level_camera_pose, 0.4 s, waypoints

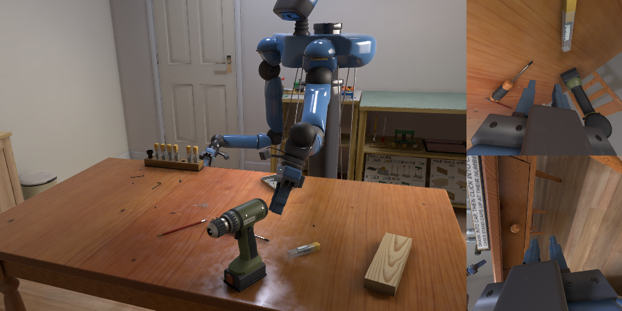R -187 710 1846, -37 45 -82, -16 83 53, 22. L 104 507 1002, -37 86 -34, 10 -32 -94, 34. Base. Camera 1367, -1 32 95, 100 3 0
R453677711463545418484583553022 L526627501463586466510468406034 B500500500

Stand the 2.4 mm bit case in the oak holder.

L540634496438573471539496408034
